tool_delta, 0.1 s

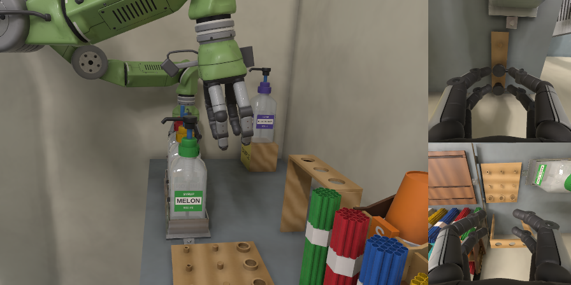R 33 131 526, 20 98 3, -16 0 99, 46, tips 18 -31 146, 18 31 146, -18 31 146, -18 -31 146. L -88 328 1105, -1 100 0, -99 -1 -17, 28, tips 19 22 146, 18 -22 147, -18 -22 147, -18 22 147. Base. Camera 1156, 1 27 96, 100 -5 0

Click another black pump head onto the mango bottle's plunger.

R500500500500500500501t500499500i500500500m500500500r500500500 L501500501500500500500t500500500i500500500m500500499r500500500 B500500500
